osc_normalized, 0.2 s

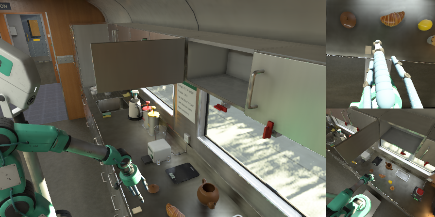R 453 65 1075, 30 3 -95, 73 -65 21, 75. Camera 189 -824 2017, 38 83 -41, 91 -42 -1

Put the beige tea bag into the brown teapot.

[-0.024, 0.136, -0.266, 0.067, 0.070, -0.189, -0.13]
